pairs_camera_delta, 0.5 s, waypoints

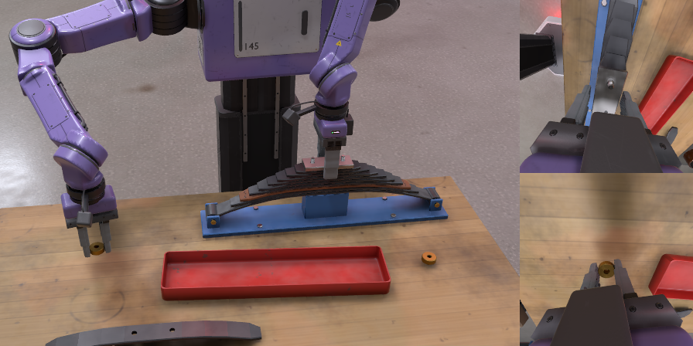R -319 143 1291, 0 84 55, 94 -19 29, 29. L 144 -17 1413, 0 84 54, 13 54 -83, 54. Base. Camera 894, 0 -84 -55

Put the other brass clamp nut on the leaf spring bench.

R: position x=-52 y=+52 z=+8 rotation rx=-0.4 ry=+10.0 rz=+6.5 grip=-29 | L: position x=+0 y=+0 z=+0
